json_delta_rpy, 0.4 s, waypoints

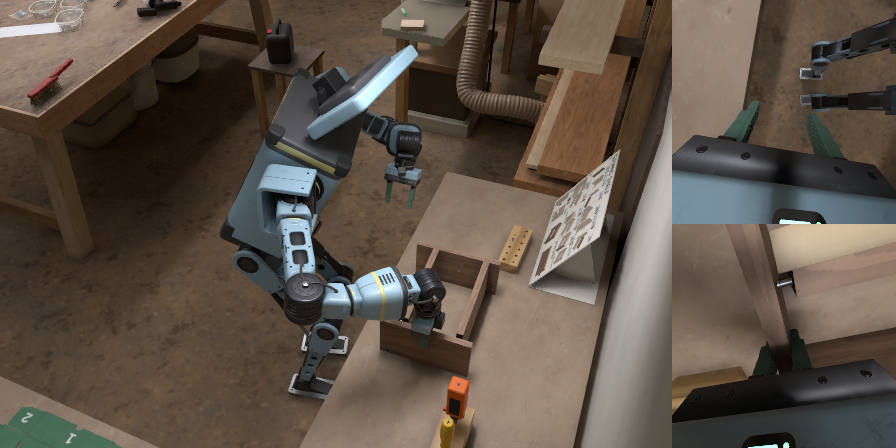R 450 -456 874, 1 -1 -100, 22 98 -1, 18. L 307 110 858, -8 -36 -93, -97 24 -1, 66. Base. Camera 499 -1557 2312, -18 71 -68, 98 19 -5

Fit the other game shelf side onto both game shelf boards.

{"right": {"position": {"x": 1.4, "y": 4.5, "z": 0.0}, "rotation": {"roll": 0.0, "pitch": 0.0, "yaw": 0.1}, "grip": 0.00}, "left": {"position": {"x": 0.3, "y": 0.5, "z": 0.1}}, "base": {"forward": 0.2, "left": 0.1, "turn_left": 0.0}}
